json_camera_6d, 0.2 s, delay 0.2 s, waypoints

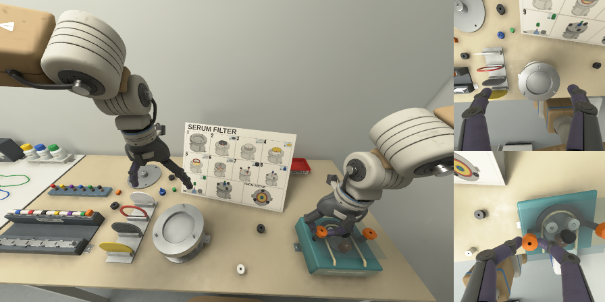R 258 216 412, 0 78 63, 98 14 -17, 21, tips 0 -18 146, 0 19 146. L -175 88 407, 0 78 63, 100 3 -3, 126, tips 0 75 146, 0 -74 147. Base. Camera 554, 0 -78 -63
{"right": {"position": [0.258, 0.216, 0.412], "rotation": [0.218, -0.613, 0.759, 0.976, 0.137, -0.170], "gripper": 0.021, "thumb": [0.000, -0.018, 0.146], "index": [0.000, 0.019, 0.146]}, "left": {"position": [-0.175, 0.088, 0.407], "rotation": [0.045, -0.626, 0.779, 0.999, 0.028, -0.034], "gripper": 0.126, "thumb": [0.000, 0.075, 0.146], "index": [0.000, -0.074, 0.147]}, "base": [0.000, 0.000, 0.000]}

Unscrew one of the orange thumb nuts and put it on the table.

{"right": {"position": [0.258, 0.216, 0.412], "rotation": [-0.268, -0.604, 0.751, 0.964, -0.167, 0.209], "gripper": 0.006, "thumb": [0.000, 0.010, 0.132], "index": [0.000, -0.019, 0.124]}, "left": {"position": [-0.175, 0.088, 0.406], "rotation": [0.045, -0.627, 0.778, 0.999, 0.028, -0.035], "gripper": 0.126, "thumb": [0.000, 0.075, 0.146], "index": [0.000, -0.074, 0.147]}, "base": [0.000, 0.000, 0.000]}
